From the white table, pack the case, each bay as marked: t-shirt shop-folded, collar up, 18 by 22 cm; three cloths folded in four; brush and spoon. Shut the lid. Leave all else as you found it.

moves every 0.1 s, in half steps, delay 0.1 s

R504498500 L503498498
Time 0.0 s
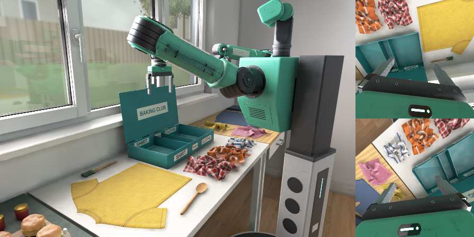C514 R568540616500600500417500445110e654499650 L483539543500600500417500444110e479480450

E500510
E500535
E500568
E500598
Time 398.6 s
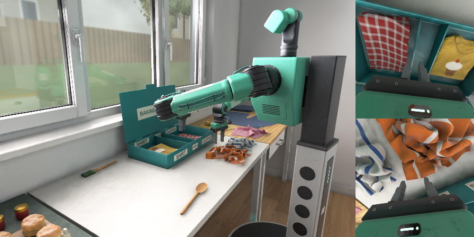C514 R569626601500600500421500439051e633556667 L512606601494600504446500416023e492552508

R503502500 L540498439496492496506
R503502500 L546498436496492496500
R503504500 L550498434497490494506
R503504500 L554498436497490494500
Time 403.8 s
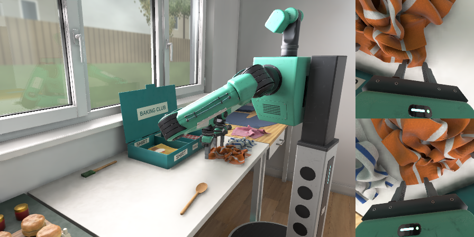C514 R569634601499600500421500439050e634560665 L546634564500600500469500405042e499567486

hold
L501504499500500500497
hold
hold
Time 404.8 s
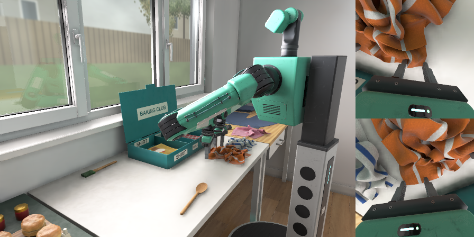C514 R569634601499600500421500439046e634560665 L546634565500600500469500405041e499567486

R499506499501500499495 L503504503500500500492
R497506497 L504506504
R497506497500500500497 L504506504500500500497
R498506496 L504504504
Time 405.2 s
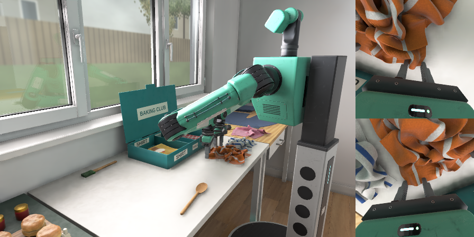C514 R568634601500600500421500439037e633560665 L546634565500600500469500405031e499567487

R500506497500500500496 L503504506500500500496
R498506496 L503504506
R498506496500500500496 L503506503500498500496
R498506496 L504506504
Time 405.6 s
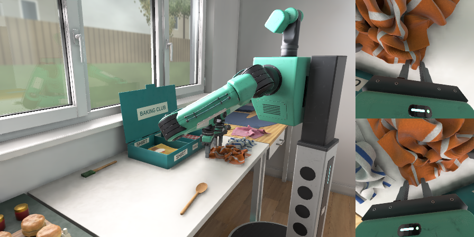C514 R567634600500600500421500439029e633561664 L547634566500600500469500405023e499568488

R500506497501500501496 L504504504500500500496
R498506496 L503504506
R498506496501500499496 L502506504500500500496
R498506496 L503506506
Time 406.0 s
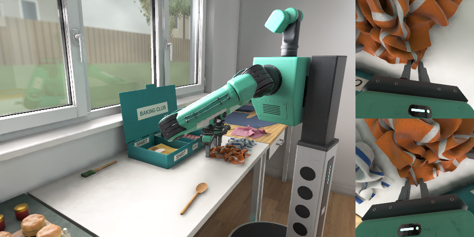C514 R566634600500600500421500439021e632561664 L547634567500600500469500405016e499568489

R498506496500500500496 L504504504500500500495
R498506496 L503504506
R500506497500500500496 L503504506500500500494
R500506497 L503506506
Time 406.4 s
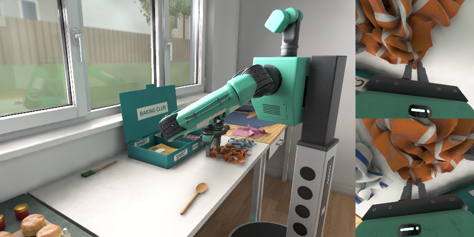C514 R566634599500600500421500439013e631561663 L547634568501600500469500405013e499569490

R498506496500500500496
R498508496 L503504503
R498508496500500500497 L503504503500500500494
R498506496
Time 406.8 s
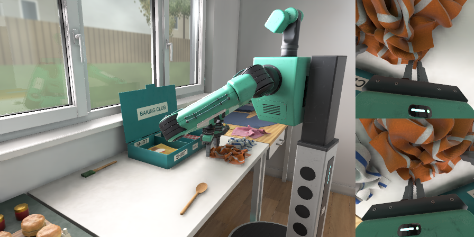C514 R565634598500600500421500439004e630561662 L548634569501600500469500405012e499569490

R500506497 L501506501
R500506497
hold
L501504501
hold
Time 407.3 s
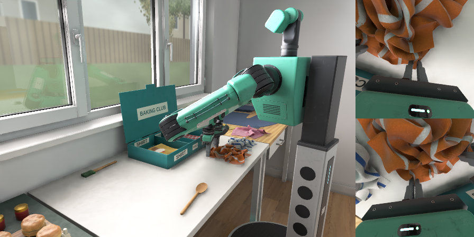C514 R564634598500600500421500439004e630561662 L548634569501600500469500405012e499569491

hold
hold
L501506499
hold
R501508499
hold
R501506499
hold
hold
L500504500
hold
hold
L501506499
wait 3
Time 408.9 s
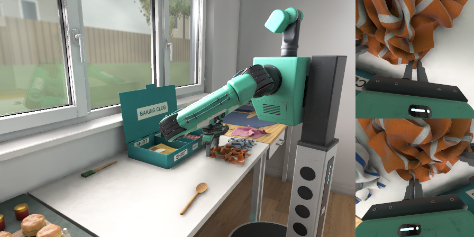C514 R564634598500600500421500439004e630561662 L548634569501600500469500405012e499569490

hold
hold
hold
L500504500
R503508497
L501506499
R501506499
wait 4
L500504500
hold
L501506499
hold
hold
hold
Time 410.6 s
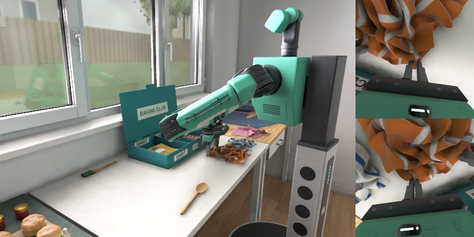C514 R564634598500600500421500439004e630561662 L548634569501600500469500405012e499569490

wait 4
L500504500
hold
L501506499
hold
hold
hold
R503508497
hold
R504506498
hold
hold
hold
R504500498500498500500 L500498497500502503500
R506492500500496500500 L497492494500506503500
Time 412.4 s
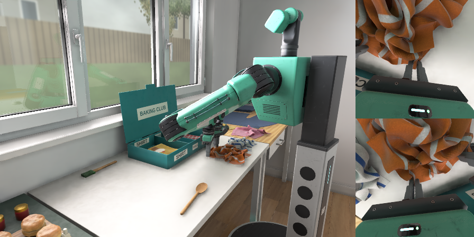C514 R564634598500600500421500439004e630561662 L548634569501600500469500405012e499569490

R504484501500494500495 L494482492499508501500
R506474503500492500500 L494474489500510500500
R509468502499490499500 L494468486501512501500
R510464504499488499500 L492464485500512500500
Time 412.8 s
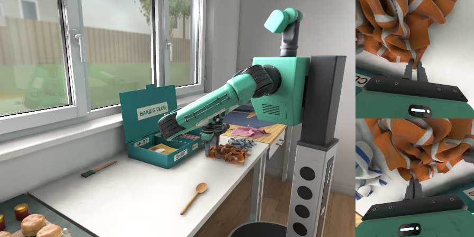C514 R565630599500600500424500435003e630558664 L546630567500600500463500407012e498566488

R510462507500486500500 L491462486499512501500
R509464508500486500500 L490464488499512501500
R507468507500488500500 L491468489500512500500
R509472505500490500500 L493472490500510500500
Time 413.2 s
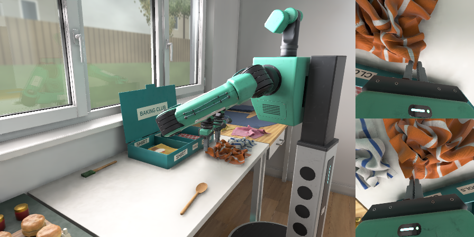C514 R567622600500600500431500428003e631554666 L543622564499600500454500411012e496561484

R507478504500492500500 L494478492500508500500
R506484503500494500500 L497482494
R504492501 L500490497500502500500
hold
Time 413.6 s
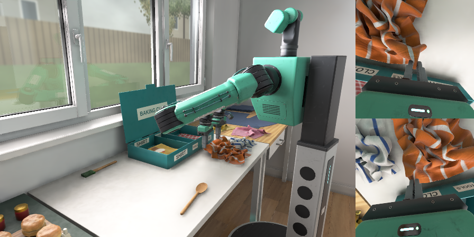C514 R567618601500600500435500424003e632552667 L542618563500600500450500413012e495558483

hold
R503498500
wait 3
R503498500 L503496500
R503488500 L503486500500502500500
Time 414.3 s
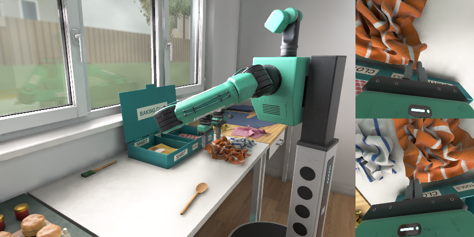C514 R568618601500600500435500424003e632552667 L542618563500600500450500414012e495558483

R503476500501498501500e497482506 L500476500500504503500
R503470500e496476507 L497470500500504503500
R503466500502498504500 L497468503501504501500
R503464503 L497464503501506501500
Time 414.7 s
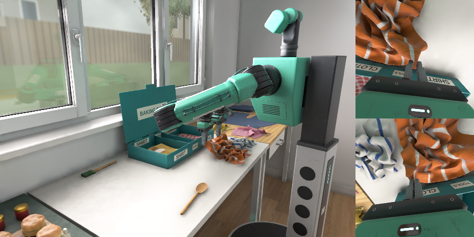C514 R568613601499600501436500423003e631549668 L541613563499600501447500415012e495557483

R503460503501500501500 L497460503500506503500
R503456500501498501500 L497456503500506503500e490476507
R503452500503498503500 L497452503503506503500
R503446500503498503500 L494446503503506503500
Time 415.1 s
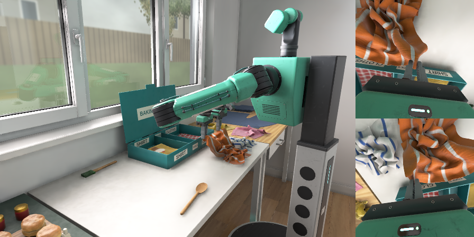C514 R568603601497600502436500423003e631543670 L540603564497600502443500418012e493551484

R503440500503498503500 L494442503502508504500
R503436503503498506500 L495436506502510504500
R503434503503498506500 L495432506502508504500
R503428503504502504500 L496428507503506506500
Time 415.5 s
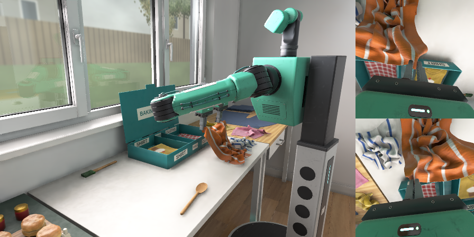C514 R568589602494600504437500422003e631535671 L538589565494600504438500422012e491545485

R501422501506504505500e494452503 L495424509505506507500
R501422501506506508500e494450500 L493422507505506507500
R501420501507506507500e496448502 L493420507507506507500e495482512
R503418503506504505500e496448499 L495420509507506507500e494460516
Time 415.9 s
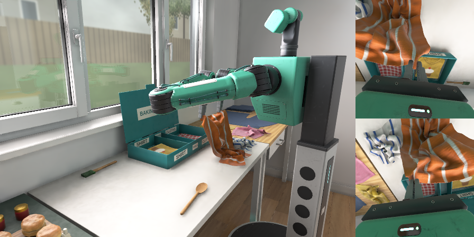C514 R568572602489599509434500425003e629524671 L536572566490599509434500425012e489539488

R500418503505506507500 L493420510505506507500e489434515
R502422504506506508500 L493420510505504507500e490428507
R502422504507506507500 L495422509506504508500e496442510
R503426503507504507500e507426495 L496428507506504508500e497446503
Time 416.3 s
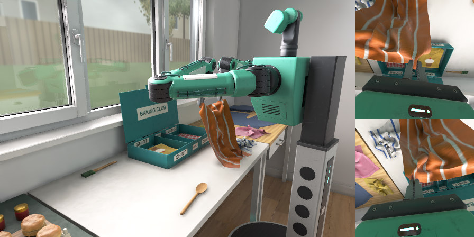C514 R567555603485598514431500427003e629513670 L534555568485598514431500427012e488525491

R500428503507504507500e511414491 L495430509507504507500e497446500
R502434504507504507500 L495434509507504507500e500454497
R503438503506504508500 L496438507507504507500e504450496
R502444504506504508500e512448492 L498444509506504508500e504454498
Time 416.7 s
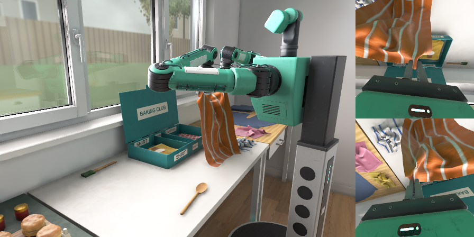C514 R567541604480596520429500429003e631498669 L533541570480596520429500429012e488513490

R502450504506504505500e517436488 L499448507505504507500
R503454503506504505500e514448488 L499452507506502505500
R503456500504502504500e510468493 L499458507506502505500e504474498
R501462501504502504500 L500464506504502504500e505466491
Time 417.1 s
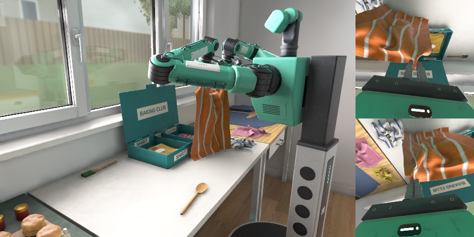C514 R567531604477594525427500431003e634487666 L532531572477594524427500431012e489507490

R503466503504502504500 L500466506504502504500e505472494
R503468503504502504500 L502468504
R501472501503502503500 L502472504503502503500
R503482500 L501482501
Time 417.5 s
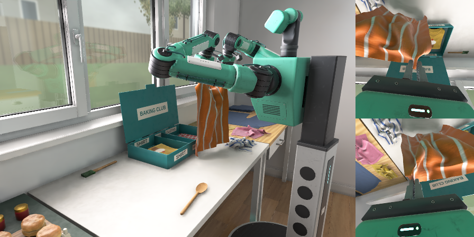C514 R567524605475593528426500432003e634483665 L531524573475593527426500432012e490502490

hold
hold
hold
hold
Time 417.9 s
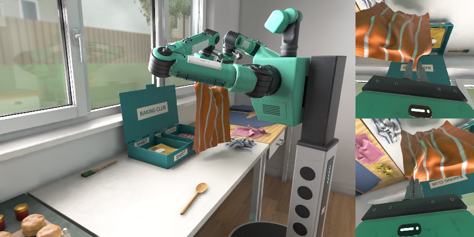C514 R567523605475593528426500432003e635482665 L531523573475593527426500432012e490502489

hold
R504500501 L506498500
hold
L504498501
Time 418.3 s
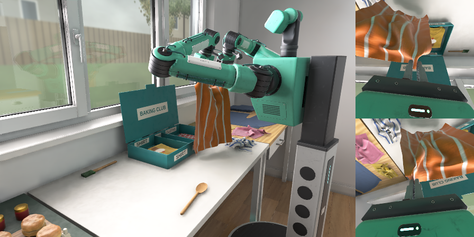C514 R567523605475593528426500432003e635482665 L531523573475593527426500432012e490501490

hold
hold
hold
hold
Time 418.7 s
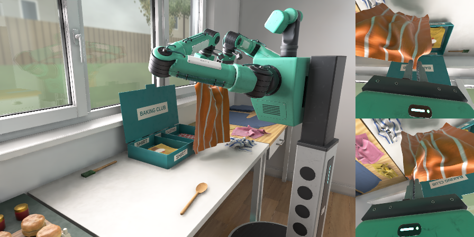C514 R567523605475593528426500432003e635482665 L531523573475593527426500432012e490501490

hold
hold
hold
hold
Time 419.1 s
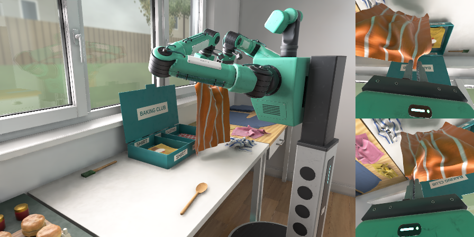C514 R567523605475593528426500432003e635482665 L531523573475593527426500432012e490502490

hold
hold
hold
hold
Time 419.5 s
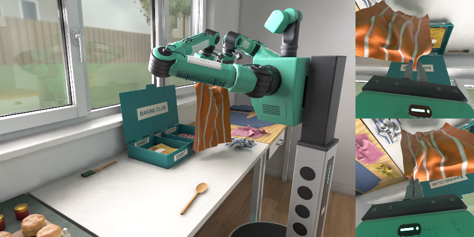C514 R567523605475593528426500432003e635482665 L531523573475593527426500432012e490502490

hold
hold
hold
hold
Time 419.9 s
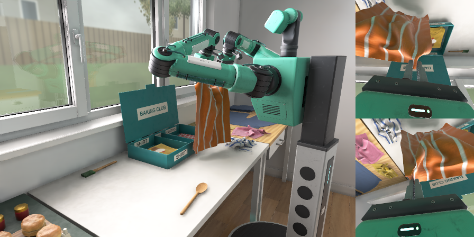C514 R567523605475593528426500432003e635482665 L531523573475593527426500432012e490502490

hold
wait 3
B500502500
B499508502
B497516504
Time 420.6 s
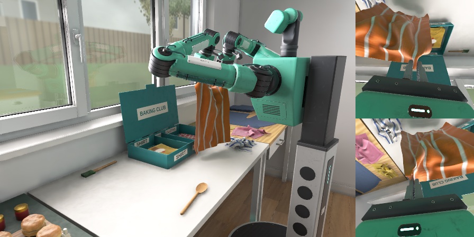C514 R567523605475593528426500432003e634482664 L531523573475593527426500432012e489501488

B495525506
B494533507
B493540509
B492545511
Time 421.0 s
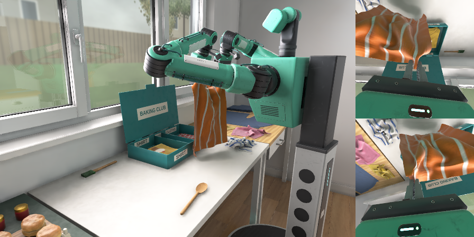C514 R560523596474593527427500431003e626482656 L525523563474593527427500431012e484501479

B491551512
B490556513
B489561514
B489564515
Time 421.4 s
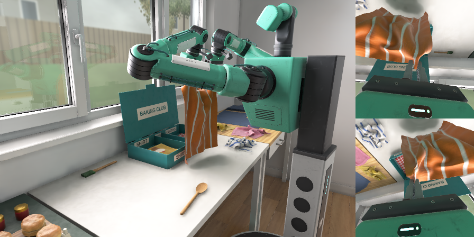C514 R541524571473593526430500428003e603482632 L508523537473593526430500428012e469501448

B488567515
B488568516
B488569516
B488569516
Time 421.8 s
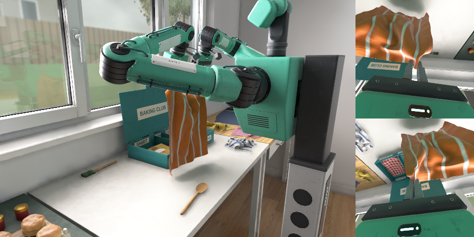C514 R521523542472593525434500425003e580482605 L489523506472593525434500425012e455501415

B488568516
B488565516
B488562514
B489558513
